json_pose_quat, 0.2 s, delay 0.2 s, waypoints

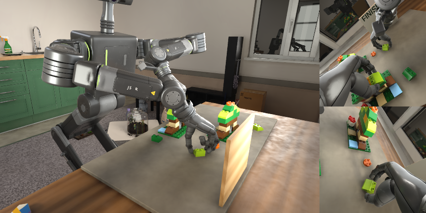R 623 -125 772, 0 0 -100, 67 74 0, 42, tips 14 18 124, 24 75 125, 6 75 125, -10 40 66, -22 39 59. L 460 -39 851, 1 -1 -100, -100 1 -1, 25, tips 15 -26 124, 23 -67 125, 6 -66 125, -10 -43 56, -22 -42 51. Base. Camera 880 -691 1117, -57 76 -31, 80 60 1
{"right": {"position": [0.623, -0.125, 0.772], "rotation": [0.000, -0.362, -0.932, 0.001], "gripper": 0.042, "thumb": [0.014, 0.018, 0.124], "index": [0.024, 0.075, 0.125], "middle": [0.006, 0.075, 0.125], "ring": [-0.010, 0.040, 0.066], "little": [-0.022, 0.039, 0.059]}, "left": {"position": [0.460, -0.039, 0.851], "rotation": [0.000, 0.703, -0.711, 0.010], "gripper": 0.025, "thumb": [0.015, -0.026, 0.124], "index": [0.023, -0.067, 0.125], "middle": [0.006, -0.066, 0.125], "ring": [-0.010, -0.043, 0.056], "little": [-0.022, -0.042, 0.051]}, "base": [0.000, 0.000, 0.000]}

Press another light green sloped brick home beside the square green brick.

{"right": {"position": [0.624, -0.124, 0.772], "rotation": [-0.001, -0.368, -0.930, -0.002], "gripper": 0.033, "thumb": [0.015, 0.023, 0.124], "index": [0.024, 0.071, 0.125], "middle": [0.006, 0.070, 0.125], "little": [-0.021, 0.039, 0.059]}, "left": {"position": [0.459, -0.038, 0.842], "rotation": [0.001, 0.703, -0.711, 0.005], "gripper": 0.012, "thumb": [0.018, -0.059, 0.111], "index": [0.022, -0.052, 0.120], "middle": [0.005, -0.049, 0.118], "ring": [-0.011, -0.043, 0.056]}}
